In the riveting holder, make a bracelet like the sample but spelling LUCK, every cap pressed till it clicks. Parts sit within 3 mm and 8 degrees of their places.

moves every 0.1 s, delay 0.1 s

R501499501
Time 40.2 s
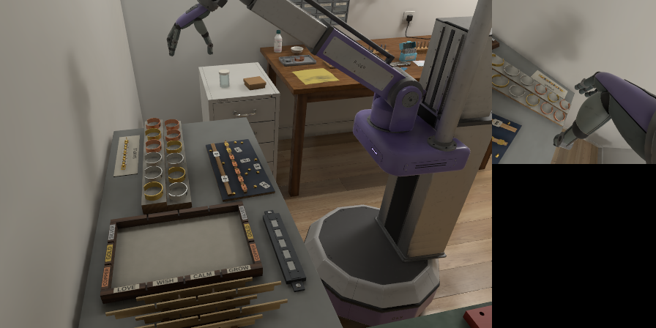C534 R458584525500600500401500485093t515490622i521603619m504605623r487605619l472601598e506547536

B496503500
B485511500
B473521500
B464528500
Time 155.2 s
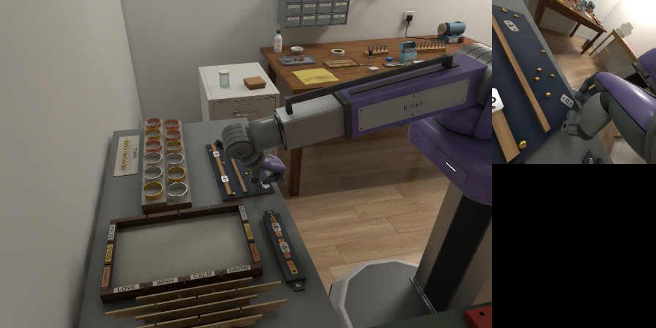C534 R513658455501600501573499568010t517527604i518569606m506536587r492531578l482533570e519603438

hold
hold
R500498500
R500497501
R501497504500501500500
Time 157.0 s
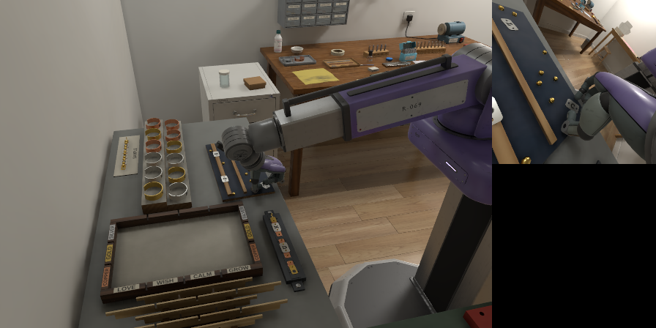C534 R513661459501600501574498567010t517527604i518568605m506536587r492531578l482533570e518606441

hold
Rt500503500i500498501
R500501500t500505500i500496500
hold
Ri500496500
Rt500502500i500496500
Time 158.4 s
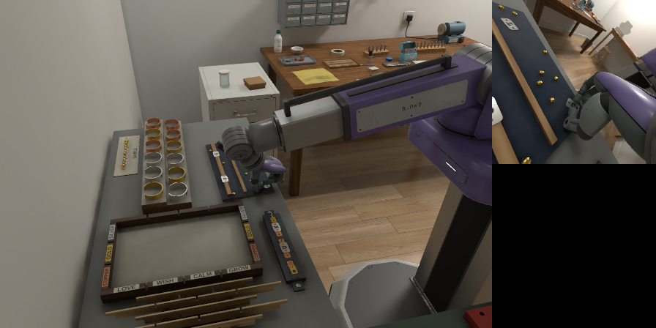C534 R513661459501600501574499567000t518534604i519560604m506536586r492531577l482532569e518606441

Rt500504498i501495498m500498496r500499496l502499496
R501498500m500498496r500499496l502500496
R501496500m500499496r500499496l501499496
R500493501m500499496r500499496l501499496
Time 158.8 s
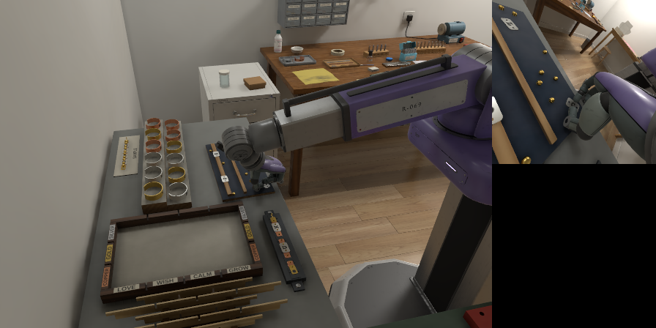C534 R513661459501600501574499567000t518534604i519561604m506533580r492530573l484531564e518606441

R500489501i500494497m500499496r500499496l500499496
R501489501m500499496r500499496
R501493500m500499496r500499496
Rm500499496r500499496l500501498
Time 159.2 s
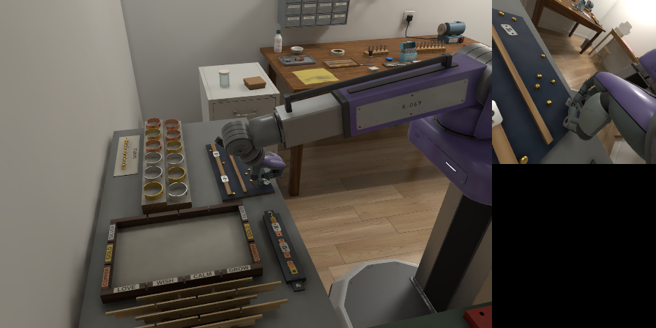C534 R513658459501600501574499567000t518534604i519561604m507532576r492528569l483530559e519603441

hold
Rm500500497r500500497
hold
hold
Rm500501498r500501498
R501500500
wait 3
R500489501
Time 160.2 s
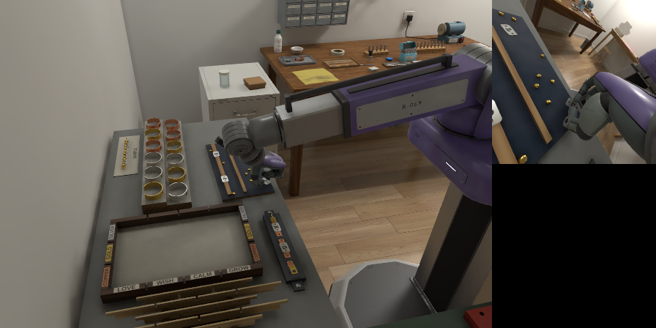C534 R513658458501600501574499567000t518534604i519561604m507532569r492529564l483531557e519603440

R500480501
R501483501
R501492501
hold
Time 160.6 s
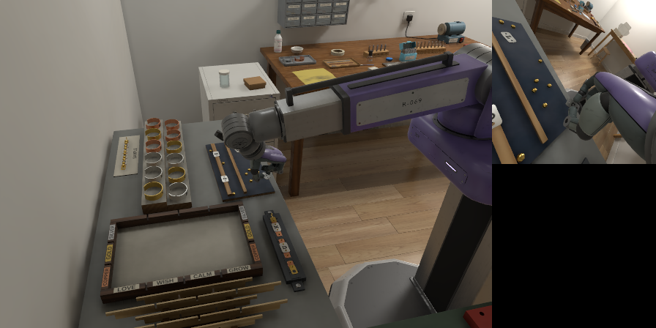C534 R513652459501600501574499567000t518534604i519561604m507532569r492529564l483531557e519599440

hold
B499499500
B493493500
B483483500
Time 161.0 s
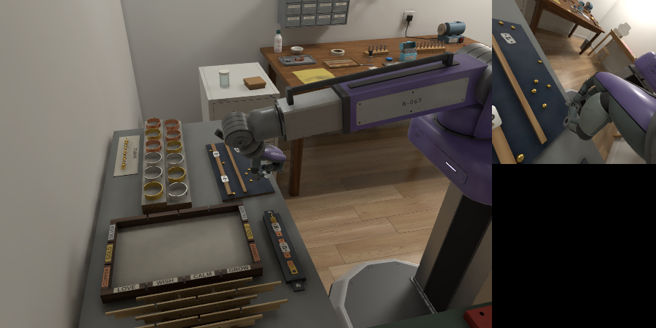C534 R513652459501600501574498567000t518534604i519561604m507532569r492529564l483531557e519598441

B472473500
B465466500
B464464500
B468468500
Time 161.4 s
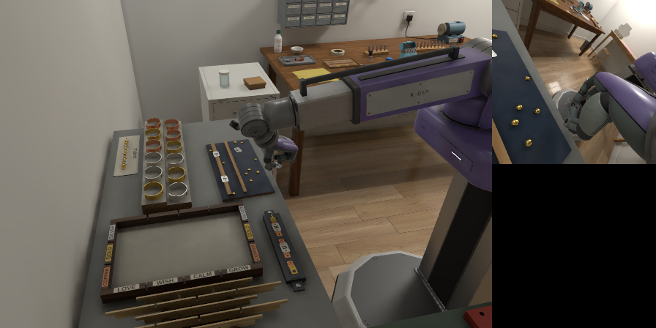C534 R524652473501600501574499567000t518534604i519561604m507532569r492529564l483531557e528598453

Rt498504497i501494497r499500498 B477477500
B489489500
hold
hold
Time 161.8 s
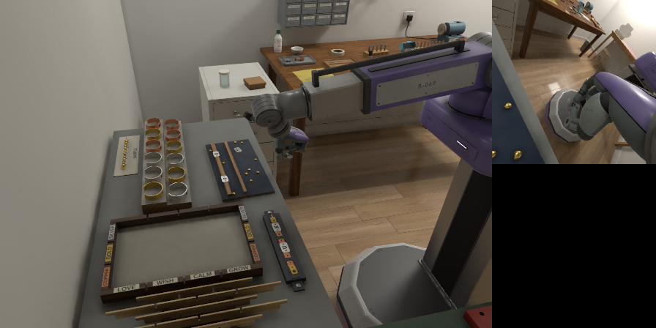C534 R531652483501600501574499567000t517535604i518561604m507532569r492529564l483531557e536598464

R499500493500492500500 B500500500
R499499488500484500500t500503498i501495497m500500502r500501499l501500501
R498499477500480500500t500502498m500500503r500501500l501500502
R496499468500480500500i501496498m500500504r500501501l501500503
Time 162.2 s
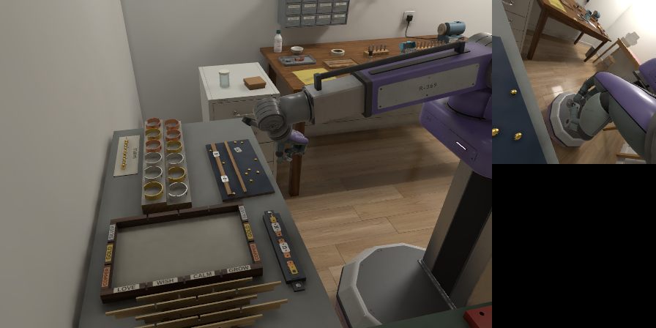C534 R530652479501600501565499576000t517535604i518561604m507532570r492529564l483531557e538598460

R495499461500480501500m500501504r500500501l501500504
R494499458499479501500t500501499r500500502
R494500456499479500500m500501503l501500503
R494500456499479500500r499500501l500500503
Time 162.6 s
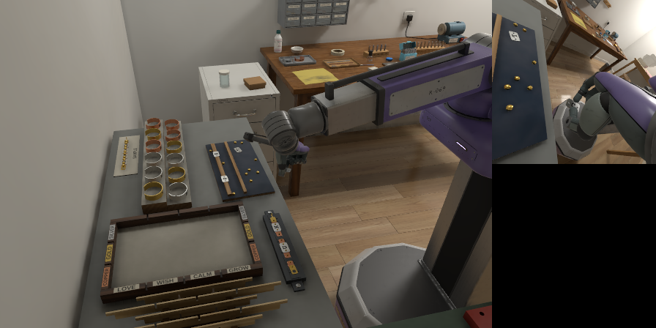C534 R527652463500600501541499591000t517535604i519561604m507533574r492529568l483531560e542598446

R494499455500480500500m500500502
R495499458499477500500m500500502l500500503
R497499473499465500500
R499500490499451500500r500501500
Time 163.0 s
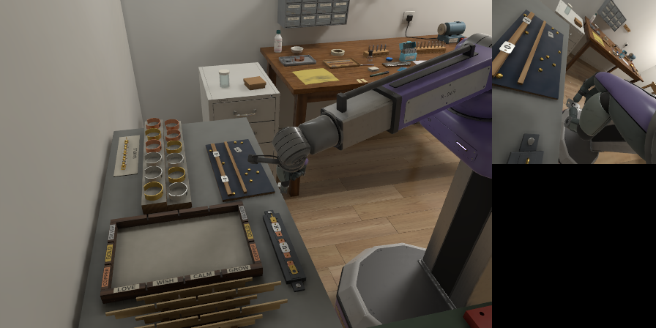C534 R525652446501600501511499599000t517534604i519561604m507533577r492529569l482531562e546598430

R501499500499441500500
R501499502499442500500
R499498502499455501500
R497498501500469502500
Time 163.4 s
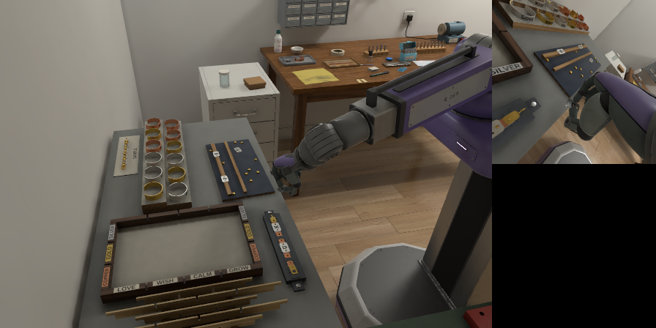C534 R524652444501600501441500581000t517534604i519561604m507533577r492530570l482531563e563598434

R496499500499477501500
R496499500499479501500
R496499500499480501500
R496499497500480501500
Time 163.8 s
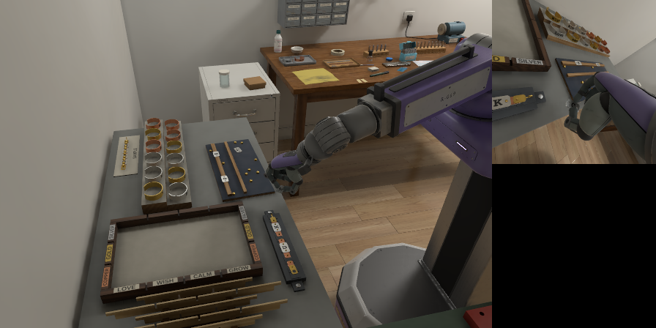C534 R523652444500600501418500558000t517534604i519561604m507533577r492530570l482531563e570597440

R499500484500480500500
R502500471500480500500
R502499461499480500500
R500499458499480500500
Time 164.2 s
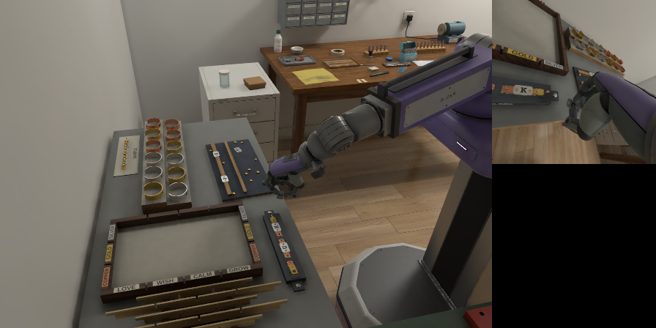C534 R522652436500600501406499533000t517534604i519561604m507533577r492530570l482531563e572597441

R496500457499480500500
R495501457499480500500
R494504457499479500500
R494507461499479500500
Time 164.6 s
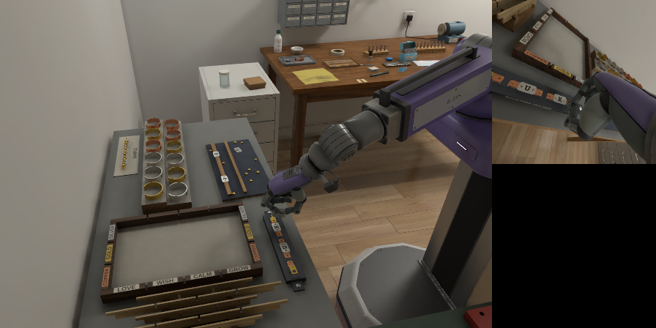C534 R521653419500600501400500507000t517534604i519561604m507533577r492530570l482531563e571598434

R495509470499480500500
R497509480499482500500
R499507490499488500500
R500505496499494499500
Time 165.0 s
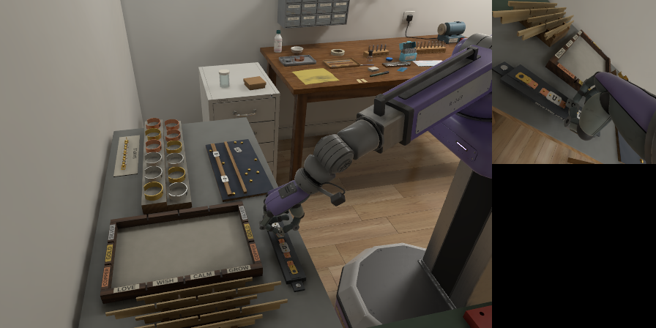C534 R519656407499600501402500481000t517534604i519561604m507533577r492530570l482531563e567601429

hold
R500501501
hold
hold
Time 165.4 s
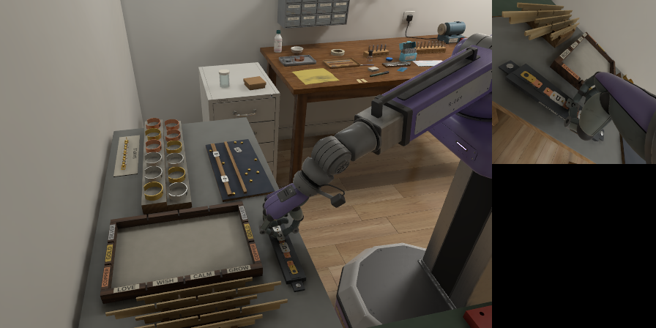C534 R519658407500600500403500478000t517534604i519561604m507533577r492530570l482531563e566602429

hold
hold
hold
R501499502
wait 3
R501499502500501501500
R502499503500502501500
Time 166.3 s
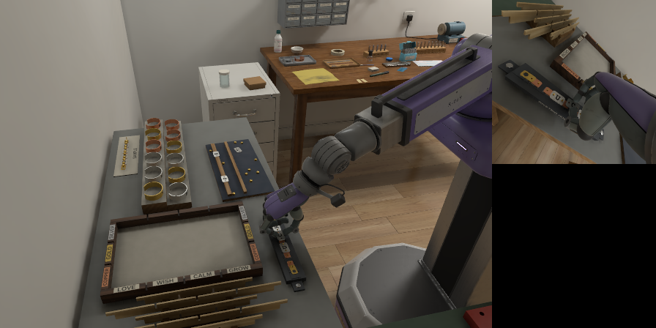C534 R519658407500600500402500478000t517534604i519561604m507533577r492530570l482531563e566602429

hold
R501501501
R500502501
R500502501
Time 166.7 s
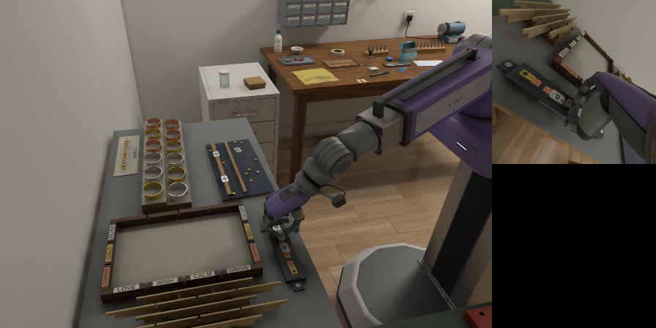C534 R519658407500600500402500480000t517534604i519561604m507533577r492530570l482531563e567602429

R500502501
R500502501
R500502501t501501499m500500501
hold
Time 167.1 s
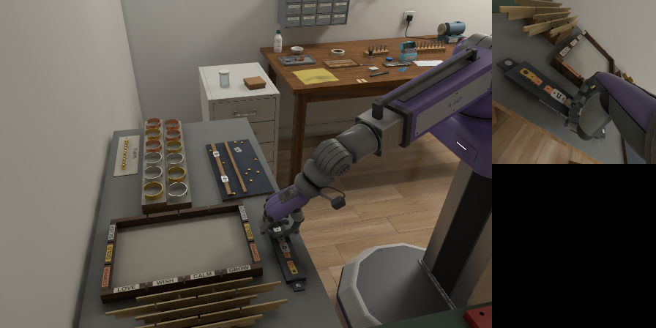C534 R519659407500600500402500480000t517534604i519561604m507533577r492530570l482531563e567603429

hold
hold
Ri500498499r500500499
Rt500501500i500499500r500500499
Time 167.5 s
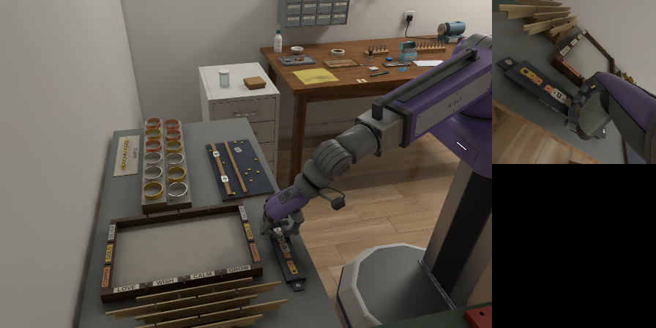C534 R519660407500600500402500480000t518534604i519560604m507533578r492530570l482531563e567604429

Rt500499500i500501500r499500500l500500499
Rr499500500l500500499
Rt500498500r501500500l501500500
R501499501t500496500i499504501m500501503r500501503l500500504
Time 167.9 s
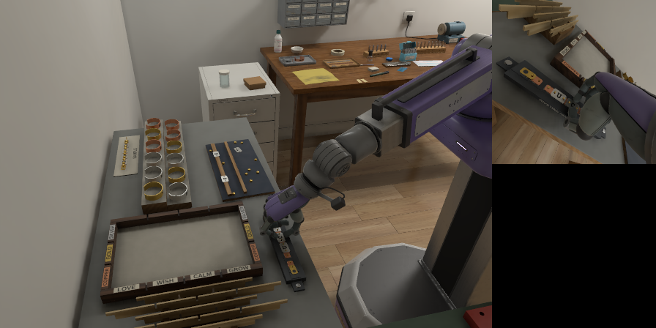C534 R519660407500600500402500480000t518533604i519561604m507533578r491530570l482530562e567604429

Rt500493500i499507501m500501505r500500505l500501506
Rt499491500i498510501m500501505
Rt499492501i499509500m500501503r500501503l500502505
Rt499495500i499506500m500501503r500501503l500501502
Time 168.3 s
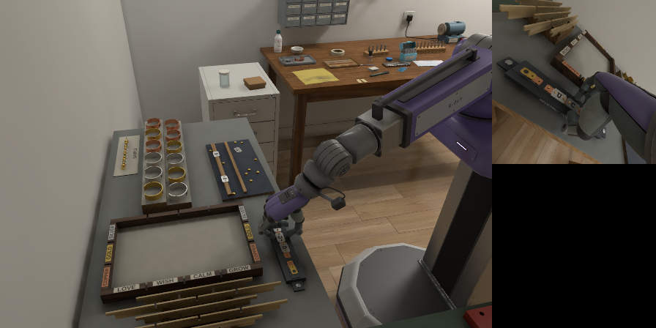C534 R519660407500600500402500480012t518525604i517569605m507534583r491530575l482531567e567604429

Rm499502503l500501502
Rl500501502
hold
R500497501
R500496501
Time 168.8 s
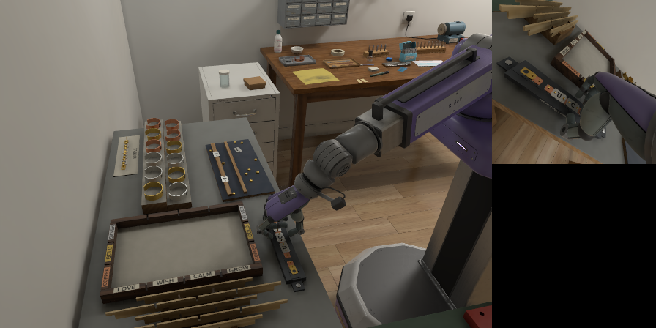C534 R519660407500600500402500480018t517522604i517574605m506536586r491531578l482532570e567604429

R500494501m500500501
R500493503500502500500
R498488511499507500500
R495484523499514500500
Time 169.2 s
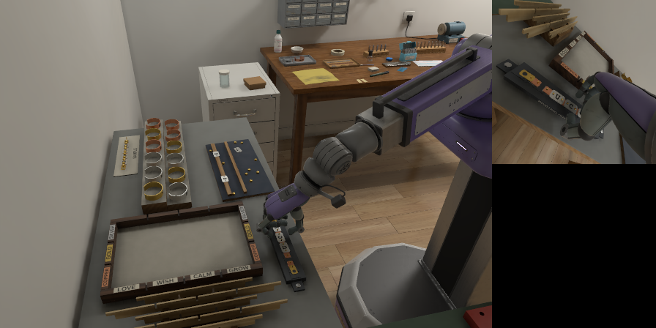C534 R519658408500600500402500480018t517522604i517574605m506536587r491531578l481533570e567602429

R491484539500518500500
R488488552500519501500
R486494559500519501500
R485498561500519501500
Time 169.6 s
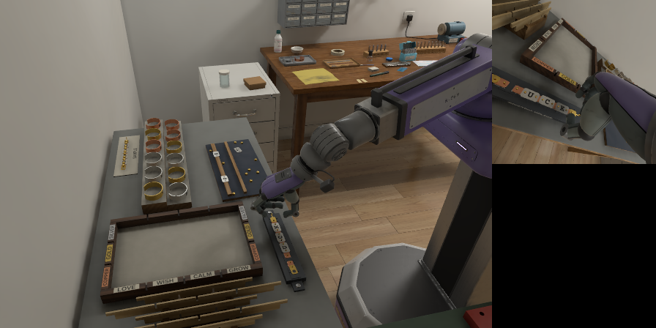C534 R516652421499600499400499501018t517522604i517574605m506536587r491531578l481533570e566598436

R485499562501520500500
R485500561501520500500
R485500561501519501500
R484500562501519501500
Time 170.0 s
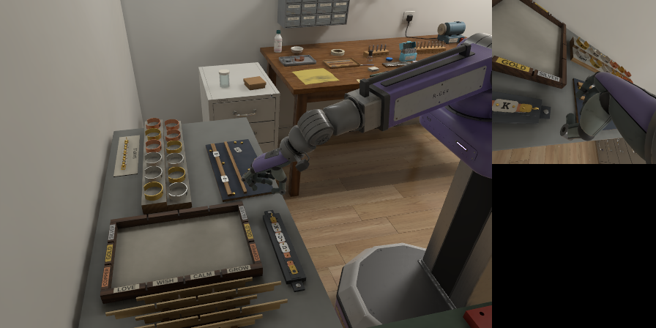C534 R510652444499600499404499527018t517522604i517574605m506536587r491531578l481533570e562597449

R485499561501519501500
R485499560501520501500
R485500561502520500500
R484500561502519500500
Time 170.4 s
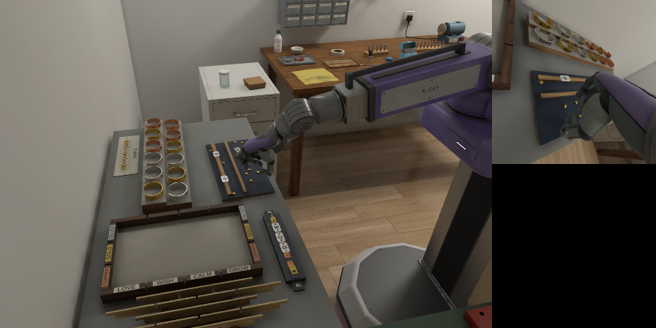C534 R504652467498600500414498550018t517522604i517574605m506536587r491531578l481533570e556598461

R484500561501519500500
R485501561501519501500
R486505557501520501500
R488509550502519501500
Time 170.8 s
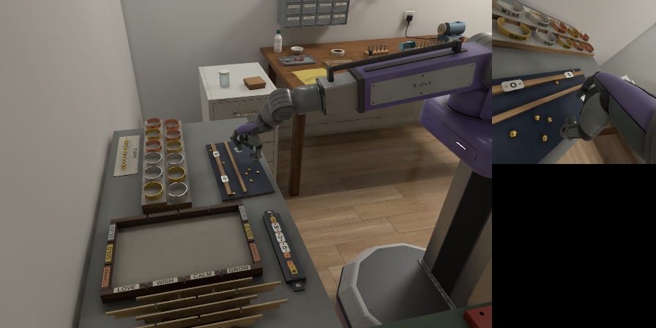C534 R498652491498600501429498571018t517522604i517574605m506536587r491531578l481533570e546598475

R490512538501519500500
R494513525501518500500
R497511513501512500500
R499507505
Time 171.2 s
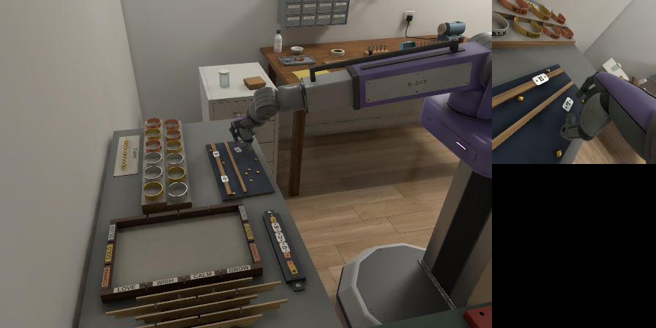C534 R495656506498600502450497586018t517522604i517574605m506536587r491531578l481533570e537602483

R500502501501501500500
hold
hold
hold
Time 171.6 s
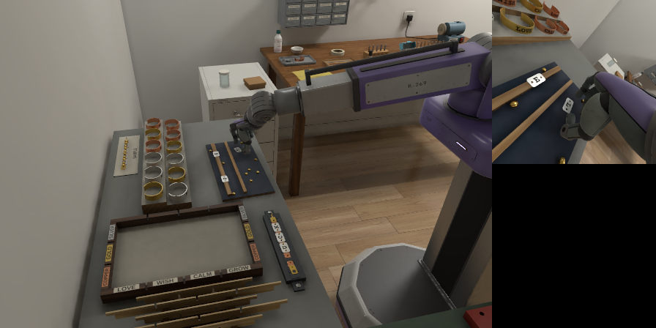C534 R494658507498600504454496589018t517522604i517574605m506536587r491531578l481533570e536604483

hold
hold
R501500500
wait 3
R498504501
R496508502500501500500
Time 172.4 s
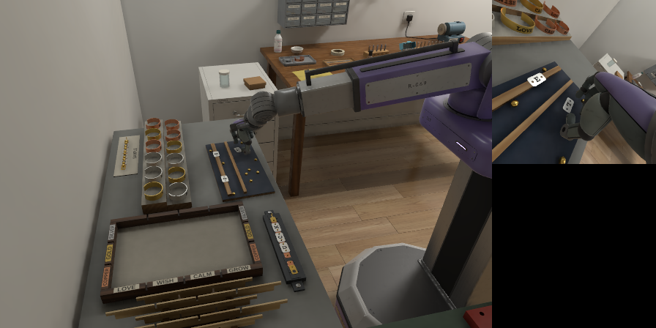C534 R494658507498600504454496589018t517522604i517574605m506536587r491531578l481533570e536604483

R496509502
R499506501
hold
hold
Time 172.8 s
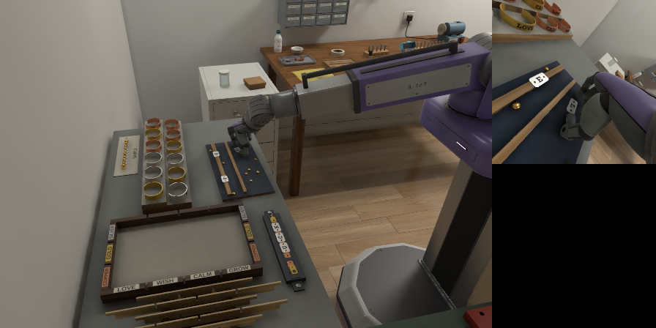C534 R493661508498600504454496589018t517522604i517574605m506536587r491531578l481533570e534606483

hold
Rt500503500i500496500
Rt501505500i501495500
Ri501495500
Ri501495500
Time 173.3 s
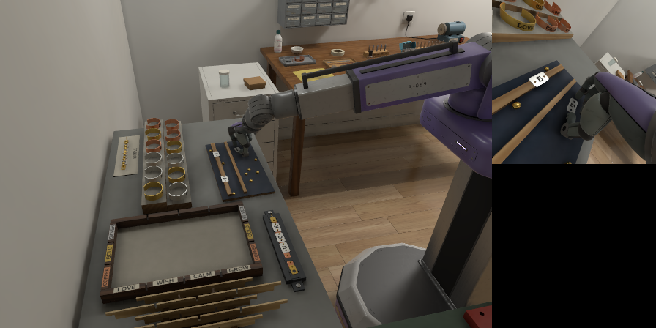C534 R493661508498600504455496589014t517525604i517571605m506536587r491531578l481533570e534606483

Ri500495500
Rt500502500i500495499
Rt500502500i500495499
Rt500503500i500495499
Rt500501500i500498499m500500499r500500499l501500500
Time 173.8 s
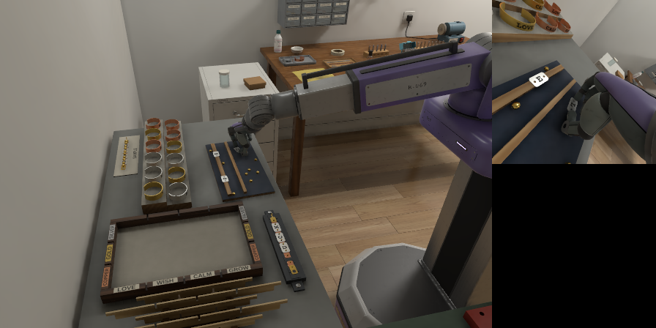C534 R493661508498600504455496589009t517527604i518566605m506536587r491531578l481533570e534607483

Rt500503499i501496498m500499497r500499496l501499497
Ri501495498m501498496l502499496
Rt500504499i501494498m501498496r500499496
R500500500m500498496r500499496l502500496
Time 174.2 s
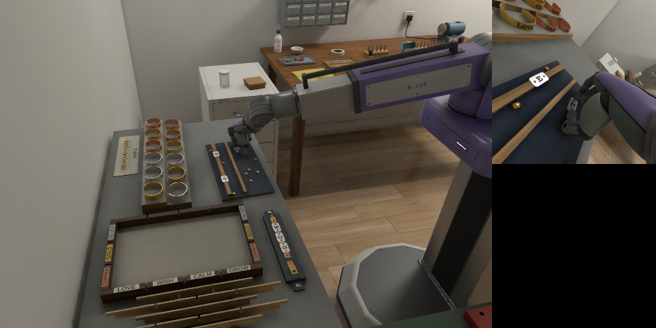C534 R493661508498600504455496589008t517528604i518566605m506535584r492531576l482532568e534607483

R500497500m500498496r500499496l501499496
R500494500m500499496r500499496l501499496
R501489501t500504498m500499496r500499496l501499496
R501489501m500499496r500499496l501500496
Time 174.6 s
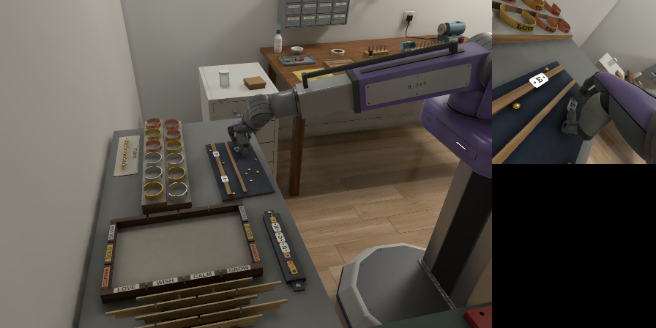C534 R493660508498600504455496589006t517528604i518566605m507533580r492530572l483531563e534606483

Ri501494497m500499496r500499496
Rm500499496r500499496l500500498
R501499500m500500496r500500496l500500498
hold
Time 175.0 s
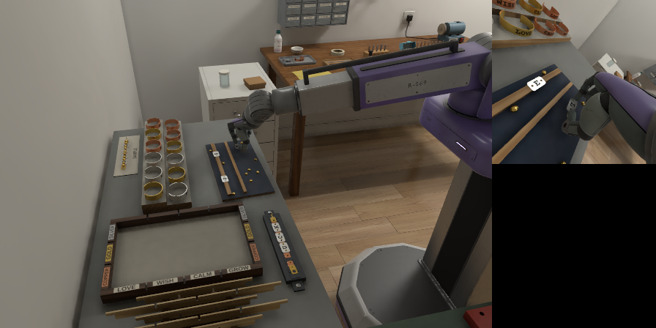C534 R493658508498600504454496589006t518528604i518566605m507532575r492528568l484531558e534604483

R501499500500499500500
R501498500499493500500m500501498r500500497
R501498500499487500500
R502498499499483500500
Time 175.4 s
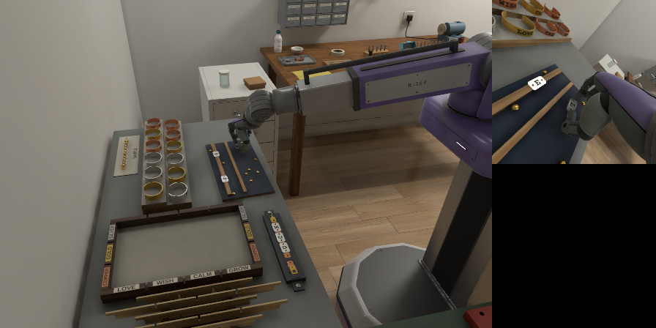C534 R493658507498600503452496587006t518528604i518566605m507532572r492528565l483531557e535603483

R502499499499480499500
R502499499499467499500
R501499500499454499500
R501499501500447500500
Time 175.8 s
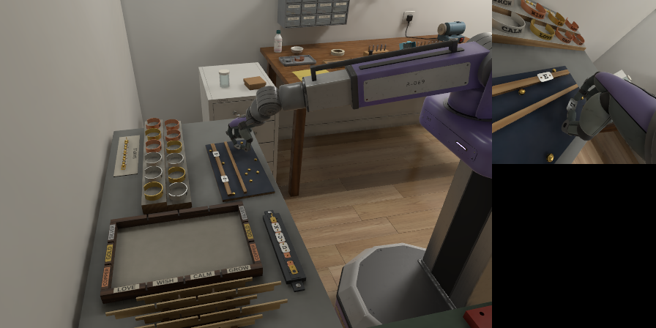C534 R493657507499600502428498569006t518528604i518566605m507533570r492528564l483531556e541602488

R501498501500446500500
R501498501500446500500
R500498501500445500500
R499499501500443500500
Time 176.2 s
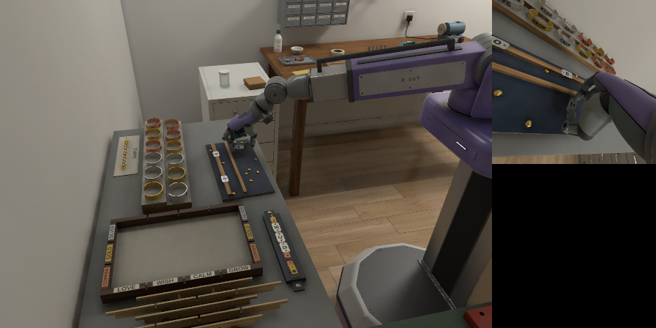C534 R494657507500600502400500505006t518528604i518566605m507533570r492528564l483531556e546602503

R499499501500441500500
R500499500499440500500
R501499500499439499500
R500499500499439498500
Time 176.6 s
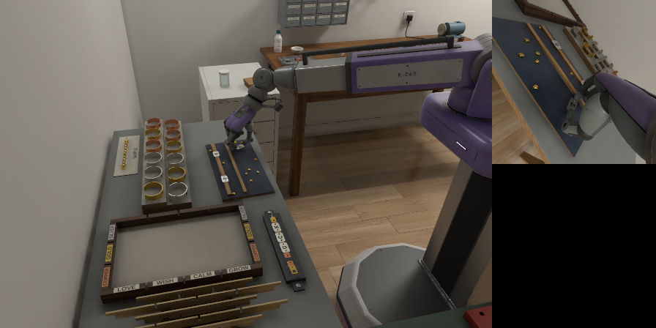C534 R493657507498600503425501433006t518528604i518566605m507533570r492528564l483531556e536602519

R500499501500438498500
R500499500499446498500
R501499499498461497500
R502499498498475497500
